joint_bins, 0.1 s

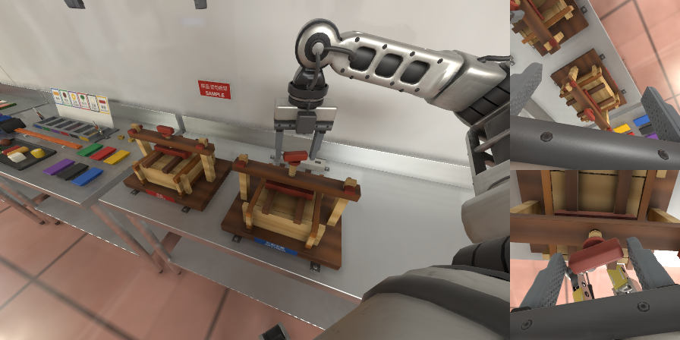R joints 101 64 -85 117 -79 101 83, 376 -262 243, 0 0 -100, -48 -88 0, 68. L joints 152 -14 -136 43 -10 107 -139, 402 -38 504, 0 0 -100, 0 100 0, 110. Torso joints 410. Base. Head -25 42. Camera 116 -35 490, 67 -32 -67, -42 -91 0

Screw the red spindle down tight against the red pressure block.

133 129 123 128 130 125 83 157 127 127 128 125 128 130 128 255 126 128 128 128 128 128
